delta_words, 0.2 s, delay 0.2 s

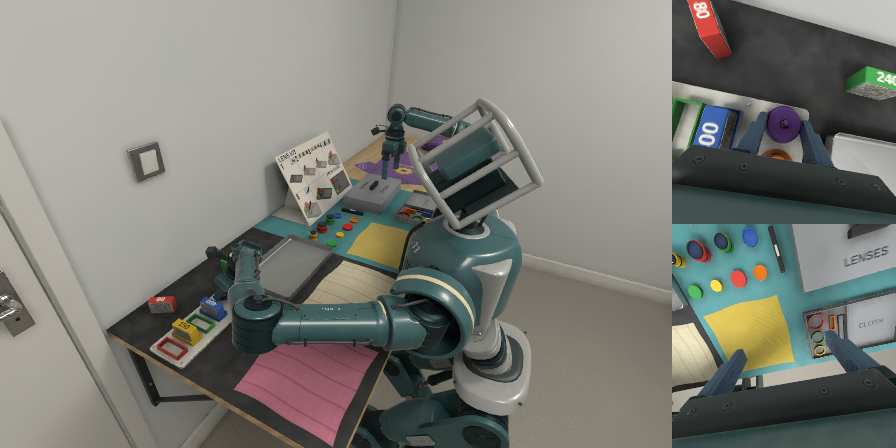R 216 479 1196, 0 100 0, 47 0 88, 110. L -316 692 757, -48 84 25, 46 0 89, 46. Base. Camera 716, 1 51 86, 100 -2 0

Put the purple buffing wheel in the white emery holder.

R right 0 L right 1 up 3 near 1 tipaway 0 open 10 B500500500
